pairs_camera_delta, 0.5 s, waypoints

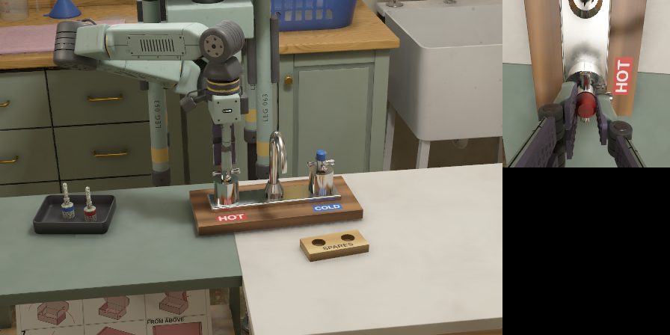R -52 -17 1660, 1 90 43, 19 42 -89, 17. Camera 838, -2 -90 -44

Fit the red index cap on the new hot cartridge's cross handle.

grip=+16
